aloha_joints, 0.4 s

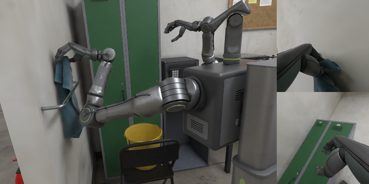R joints 76 32 125 43 -98 37, 629 -120 1391, 64 41 -64, 60 25 76, 60, tips 18 17 148, 25 94 149, 5 94 149, -15 95 145, -33 97 130. L joints 52 43 118 -50 -106 19, 593 598 1305, 21 85 -48, -13 -46 -88, 0, tips 20 -46 148, 27 -65 151, 5 -62 151, -15 -57 145, -33 -60 130. Torso joints 656. Camera -438 673 1400, 86 -42 -29, -46 -89 -6
[0.902, 0.756, 2.057, -0.876, -1.852, 0.336, 0.00, 0.020, -0.046, 0.148, 0.027, -0.065, 0.151, 0.005, -0.062, 0.151, -0.015, -0.057, 0.145, -0.033, -0.060, 0.130, 1.321, 0.560, 2.174, 0.742, -1.703, 0.644, 0.52, 0.018, 0.017, 0.148, 0.025, 0.094, 0.149, 0.005, 0.094, 0.149, -0.015, 0.095, 0.145, -0.033, 0.097, 0.130, 0.656]

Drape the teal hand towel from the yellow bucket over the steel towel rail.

[0.895, 0.758, 2.064, -0.866, -1.857, 0.341, 0.00, 0.023, -0.083, 0.131, 0.023, -0.040, 0.141, 0.006, -0.049, 0.144, -0.015, -0.058, 0.145, -0.033, -0.060, 0.130, 1.320, 0.559, 2.174, 0.741, -1.703, 0.643, 0.52, 0.018, 0.017, 0.148, 0.025, 0.095, 0.149, 0.005, 0.094, 0.149, -0.015, 0.095, 0.145, -0.033, 0.097, 0.130, 0.656]
